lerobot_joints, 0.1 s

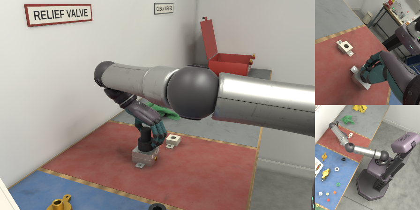R joints -23 83 -75 48 48 110 133, 603 -57 62, 1 0 -100, -93 -36 -1, 9, tips 30 44 118, 21 65 124, 4 72 125, -13 69 121, -28 70 109. Torso joints 699. Camera 201 579 461, 47 -81 -35, -86 -50 0
{"j1.pos": -23.0, "j2.pos": 82.9, "j3.pos": -75.1, "j4.pos": 47.9, "j5.pos": 48.3, "j6.pos": 109.6, "j7.pos": 132.7, "grip.pos": 10, "thumb_x.pos": 30.1, "thumb_y.pos": 44.1, "thumb_z.pos": 117.7, "index_x.pos": 21.4, "index_y.pos": 64.6, "index_z.pos": 124.0, "middle_x.pos": 4.2, "middle_y.pos": 72.4, "middle_z.pos": 125.1, "ring_x.pos": -12.7, "ring_y.pos": 69.2, "ring_z.pos": 121.2, "little_x.pos": -27.8, "little_y.pos": 70.2, "little_z.pos": 109.2, "t1.pos": 698.9}

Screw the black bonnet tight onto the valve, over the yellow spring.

{"j1.pos": -23.1, "j2.pos": 83.1, "j3.pos": -74.8, "j4.pos": 46.6, "j5.pos": 48.5, "j6.pos": 110.4, "j7.pos": 133.0, "grip.pos": 48, "thumb_x.pos": 20.1, "thumb_y.pos": 15.1, "thumb_z.pos": 123.7, "index_x.pos": 23.4, "index_y.pos": 73.6, "index_z.pos": 125.0, "middle_x.pos": 5.2, "middle_y.pos": 81.4, "middle_z.pos": 125.1, "ring_x.pos": -12.7, "ring_y.pos": 76.2, "ring_z.pos": 122.2, "little_x.pos": -27.8, "little_y.pos": 75.2, "little_z.pos": 109.2, "t1.pos": 698.9}
